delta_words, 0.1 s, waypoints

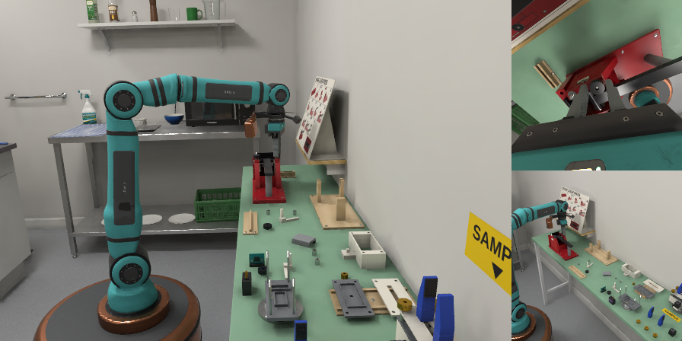R 74 345 1520, 0 100 0, -22 0 -97, 32. Camera 490, -1 26 96, 100 3 0

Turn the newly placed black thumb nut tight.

R left 1 cw 44 close 32
